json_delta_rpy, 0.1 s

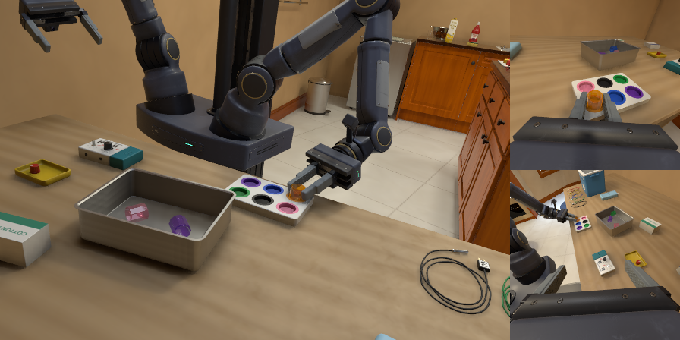R 445 -48 1051, -1 83 -56, 99 -6 -11, 110. L 323 497 854, 91 -24 -34, -26 -97 0, 29. Camera 955 786 1202, -77 -48 -42, -57 81 11

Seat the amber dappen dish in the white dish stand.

{"left": {"grip": 0.40}}
